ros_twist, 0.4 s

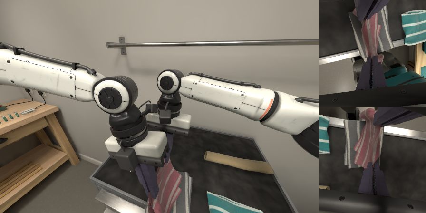R 401 69 1070, -14 1 -99, 8 100 0, 4. L 290 79 1081, -9 -25 -96, -8 -96 25, 3. Base. Head 15 28. Camera 158 23 1400, 85 23 -47, 26 -97 0

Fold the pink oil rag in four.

right_twist: {linear: {x: 0.003, y: 0.026, z: 0.071}, angular: {x: 0.21, y: -0.02, z: 0.00}}
right_gripper: {position: 0.004}
left_twist: {linear: {x: 0.002, y: 0.021, z: 0.059}, angular: {x: 0.47, y: -0.04, z: 0.00}}
left_gripper: {position: 0.004}
cmd_vel: {linear: {x: 0.000, y: 0.000}, angular: {z: 0.000}}
head: {pan: 0.00, tilt: 0.00}
